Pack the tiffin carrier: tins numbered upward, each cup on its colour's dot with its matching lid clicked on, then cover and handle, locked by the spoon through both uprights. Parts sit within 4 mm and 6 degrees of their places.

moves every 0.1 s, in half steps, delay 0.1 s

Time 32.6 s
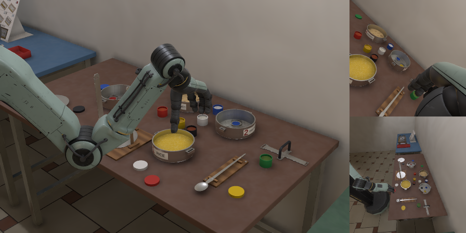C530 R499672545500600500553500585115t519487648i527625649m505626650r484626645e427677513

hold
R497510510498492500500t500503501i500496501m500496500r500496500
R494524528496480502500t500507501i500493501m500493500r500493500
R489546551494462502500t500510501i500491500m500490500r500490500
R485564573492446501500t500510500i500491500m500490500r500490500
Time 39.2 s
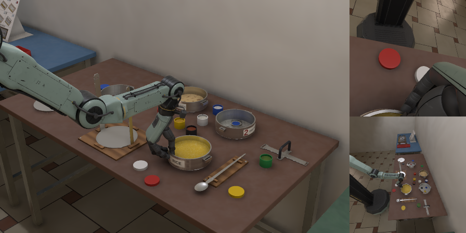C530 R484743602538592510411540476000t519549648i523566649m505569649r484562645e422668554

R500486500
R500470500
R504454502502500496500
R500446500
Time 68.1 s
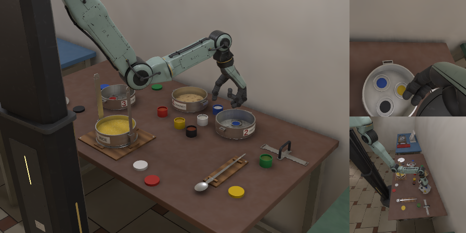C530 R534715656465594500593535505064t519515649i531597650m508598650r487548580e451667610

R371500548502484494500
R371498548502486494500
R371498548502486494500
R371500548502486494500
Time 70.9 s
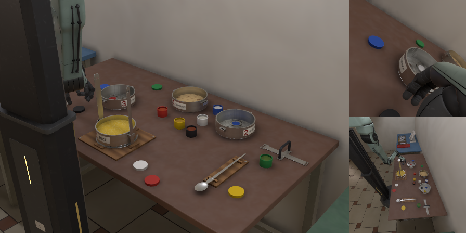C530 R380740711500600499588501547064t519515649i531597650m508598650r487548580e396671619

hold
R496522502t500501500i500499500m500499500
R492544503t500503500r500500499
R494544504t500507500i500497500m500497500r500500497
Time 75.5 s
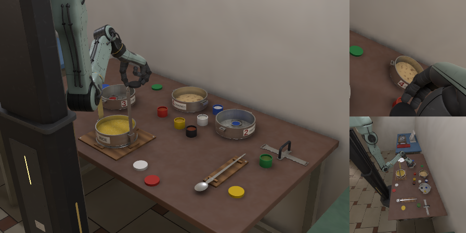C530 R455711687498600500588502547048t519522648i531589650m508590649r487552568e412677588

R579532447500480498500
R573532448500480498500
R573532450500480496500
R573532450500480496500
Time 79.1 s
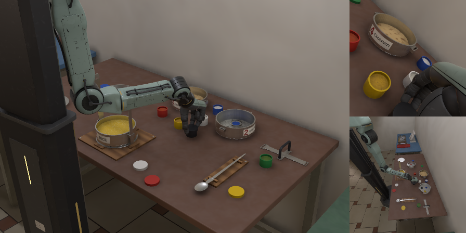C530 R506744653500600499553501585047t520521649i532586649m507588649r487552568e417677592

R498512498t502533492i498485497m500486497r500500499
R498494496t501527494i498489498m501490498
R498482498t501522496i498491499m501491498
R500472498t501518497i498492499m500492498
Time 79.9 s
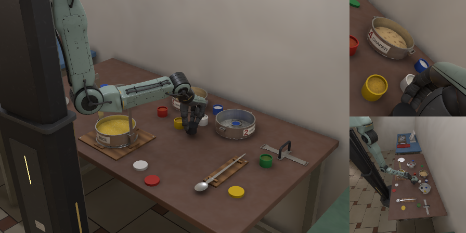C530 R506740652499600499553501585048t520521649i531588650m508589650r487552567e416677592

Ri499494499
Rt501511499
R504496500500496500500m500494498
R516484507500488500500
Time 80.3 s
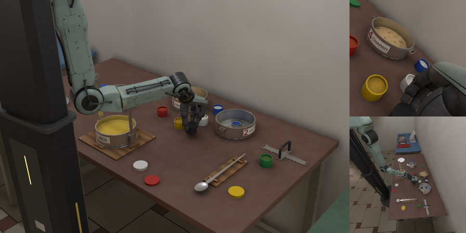C530 R507740652499600499552501585049t520521649i531588650m508589650r487552567e416677592

R533470516500478500500
R555456521500464500500i499495499m500495499
R571450520500454500500
R583452511500456500500
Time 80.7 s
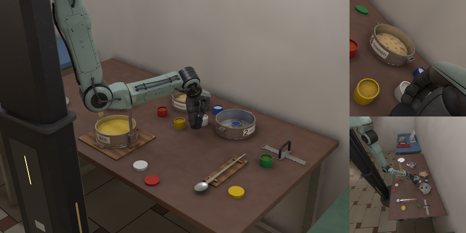C530 R515732656500600499533501594049t520520649i531588650m508589650r487552567e433675597

R586460503500462502500t500511499
R578480503500468502500
R570500502500472500500
R562508504500474500500
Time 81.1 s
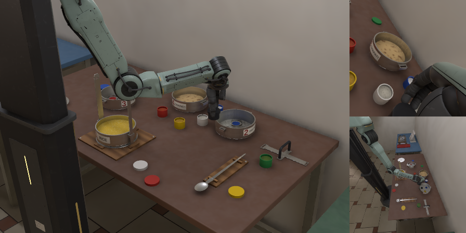C530 R535727657500600499503501600049t520520649i531588650m508589650r487552567e457666603

R552508503500480500500
R538506502500486498500
R518502501500492498500
hold
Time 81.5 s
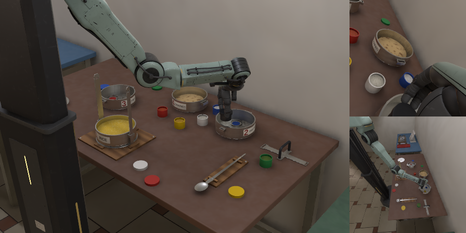C530 R543728658500600499491501600049t520520649i531588650m508589650r487552567e470658606

hold
hold
hold
R498522500506500502500
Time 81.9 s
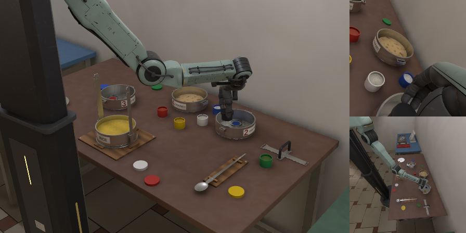C530 R543728658500600499490501600049t520520649i531588650m508589650r487552567e469658606

R496544500510500503500
R498552498
R498550500502500500500
R498538500
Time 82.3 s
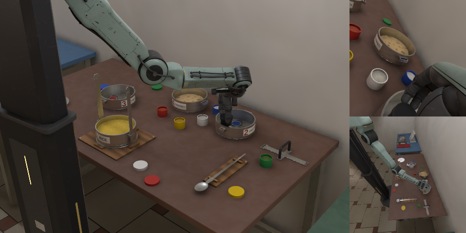C530 R543737658499600503490497599049t520520649i531588650m508589650r487552567e473656606

R500524500
R500512500t502511498i500495499m500495498
hold
hold
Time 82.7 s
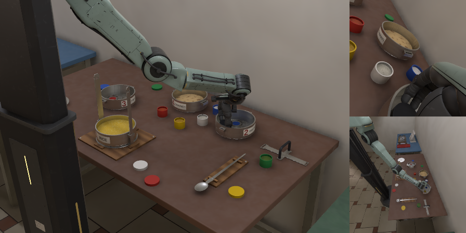C530 R543742658499600503490497599049t520521649i531588650m508589650r487552567e474655606

hold
Rt500508499i500496499m500496499
Rt500503500i500499500m500499500
Rt500499500i500501500m500501500
hold
Ri500501500m500501500
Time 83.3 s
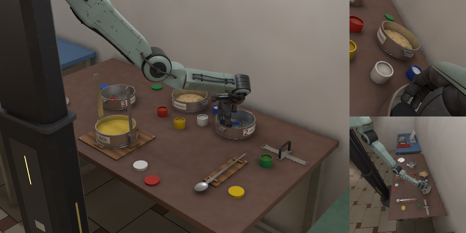C530 R543742658499600503490497599055t520517649i532591650m508592650r487552567e474655606

Rt500499500i500501500m500501500
Rt500497500i500503500m500503500
Rt500497500
Rt500498500i500503500r500499502
hold
R500498500
R500484500
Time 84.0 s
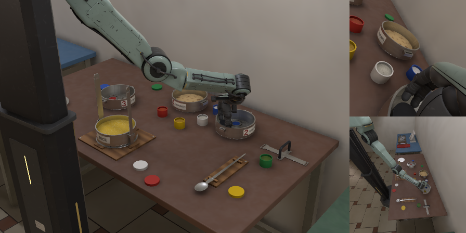C530 R543741658499600503490497599058t520516649i532593650m508593650r487551569e474655606

R500468500
R500454500t500501500i499501500r500499504
R498446500t499502500m500501500r500499506
R500452500r500498508
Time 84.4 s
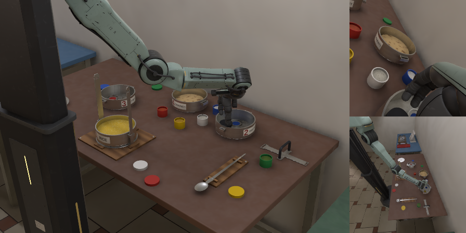C530 R543731658499600503491497599057t520517649i531594650m508594650r487550574e470658605

R500466500
R502482500r500499504
hold
R500500500
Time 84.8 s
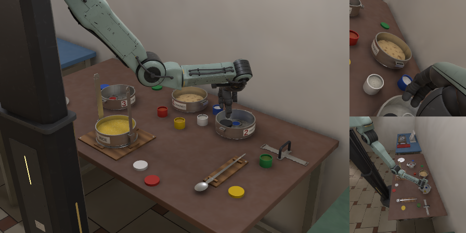C530 R543728658499600503490497599057t520518649i531594650m508594650r487548579e469658605

hold
R502496504t500498500i500502500m500502500
R509486523500504500500t500497500i500504500m500504500
R513472545500508500500t500497500
R505458574500510498500
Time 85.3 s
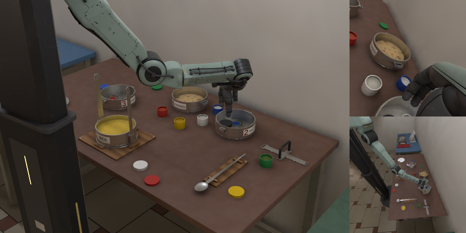C530 R544725661499600503493497600062t520516649i531597650m508597650r487548579e470657607

R490448598500512498500
R457450604500510498500
R428456598
R410464591
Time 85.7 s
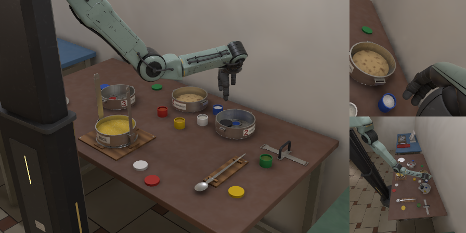C530 R538715682500600503500497600064t519515649i531598650m508598650r487548579e464660615

R404466586500502500500
R402468586
R404468586
R404468586500500502500
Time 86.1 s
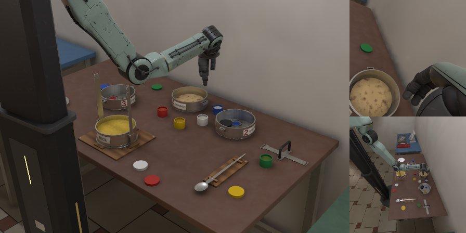C530 R517707702501600502501498600064t519515649i531598650m508598650r487548579e452664620

R404466586500502502500
R404466586
R404466586
R404466586500502500500
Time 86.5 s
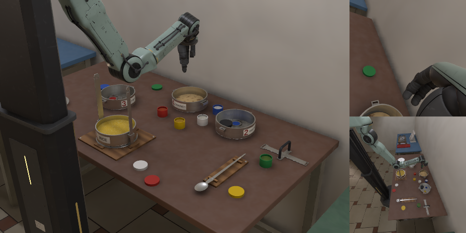C530 R496700721500600502502498600064t519515649i531598650m508598650r487548579e444664628

R405468584
R404466586
R404466586500500502500
R405466584500502502500
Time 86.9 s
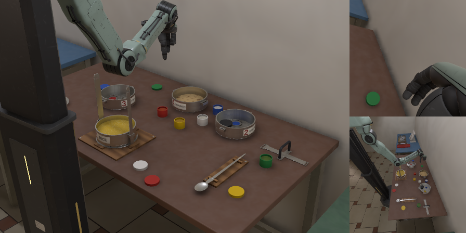C530 R472691742500600501503499600064t519515649i531598650m508598650r487548579e438661639

R404466586
R402466586
R402466586500502500500
R405466584
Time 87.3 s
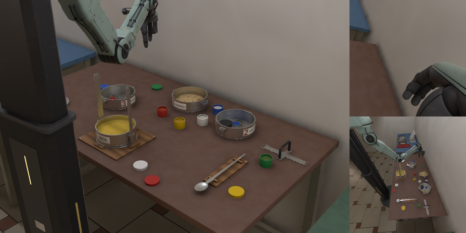C530 R453685759500600500505500600064t519515649i531598650m508598650r487548579e431653653

R404464586
R404466586
R407466584502502500500
R409466580
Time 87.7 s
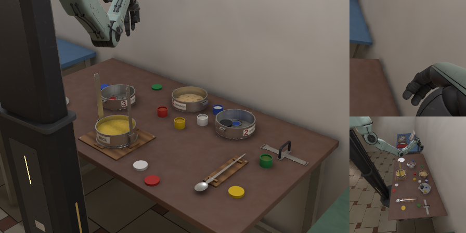C530 R432678778500600499506501600064t519515649i531598650m508598650r487548579e422640668

R415468577500502500500
R430474564
R447480549
R466486532
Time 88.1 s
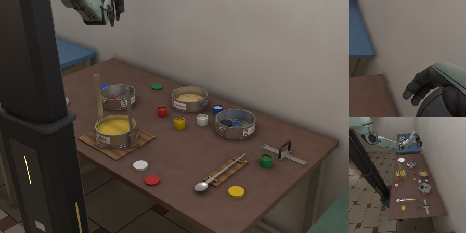C530 R414671794500600498507502600064t519515649i531598650m508598650r487548579e414624680

R481490519
R494496508
R500500502
hold
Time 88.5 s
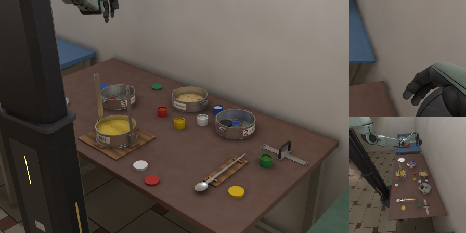C530 R410670797500600499507501600064t519515649i531598650m508598650r487548579e413620682

hold
hold
R500506500e500508500
R500522500e500522500
R500538500e500536500
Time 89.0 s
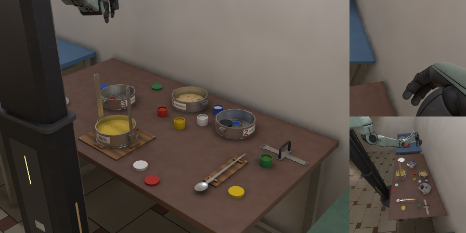C530 R410673797500600499507501600064t519515649i531598650m508598650r487548579e413622682

R502548500e500544498
R502550500e500544498
R500546500e500542500
R500542498e500542500
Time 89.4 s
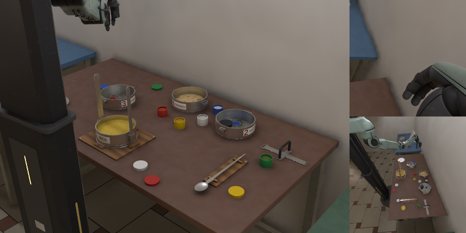C530 R410683798500600499507501600064t519515649i531598650m508598650r487548579e413632682

R500534498e500540500
R500518500e500530500
hold
hold
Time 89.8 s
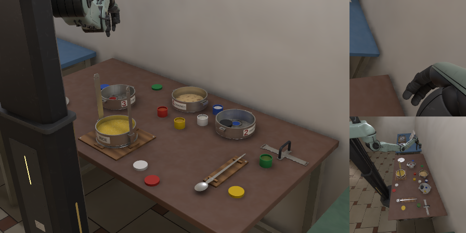C530 R410688798500600499507501600064t519515649i531598650m508598650r487548579e413638682

hold
hold
R500504500500502500500
R504524496500510500500
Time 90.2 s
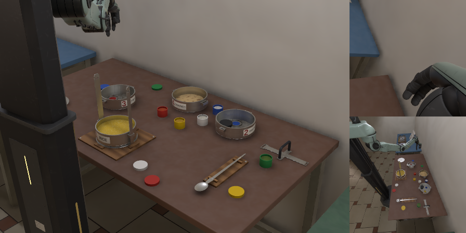C530 R410688798500600499508501600064t519515649i531598650m508598650r487548579e413638682

R507548490500518500500
R505578482500528500500
R500598472500536500500
R491608457500534500500
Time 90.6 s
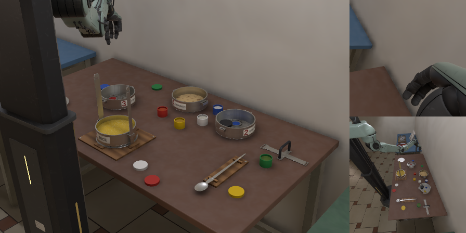C530 R411703794499600499528501596064t519515649i531598650m508598650r487548579e410645678

R481606447500526498500
R472602436500520498500
R468596432500518500500
R468590434500518500500
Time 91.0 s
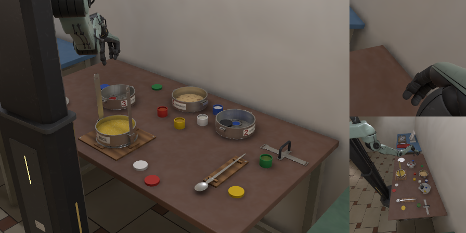C530 R406726780499600499544501590064t519515649i531598650m508598650r487548579e405660666

R472580440500516498500
R477560454500512500500
R486538471500508500500
R493518488
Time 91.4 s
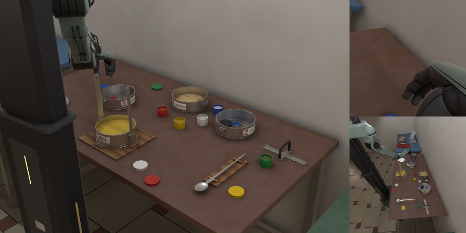C530 R401739770499600500553500585064t519515649i531598650m508598650r487548579e402668658

R498506496
hold
hold
R500516500t500501500i500498500m500499500
R502532498t500504500
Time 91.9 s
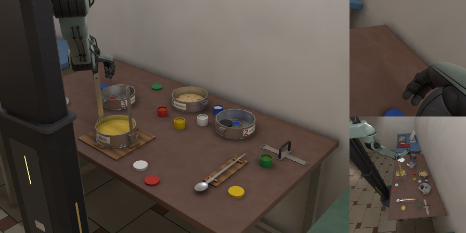C530 R400741770499600500553501585064t519515649i531598650m508598650r487548579e402667659

R502536498t500508500i500497500m500497500r500500498
R500532500t499500500i500499500m500499500r500500501
R500528500500500500500t500497500i500501500r500500501
R500522500i500501500
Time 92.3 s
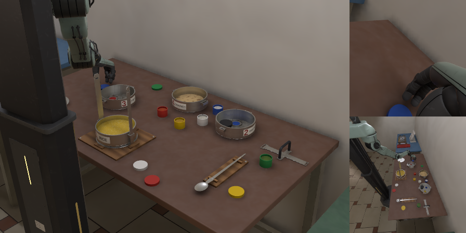C530 R400749770499600499553501585059t519518649i531595650m508596650r487548580e401665661

R500512500
hold
hold
Rt500502500i500499500m501499500
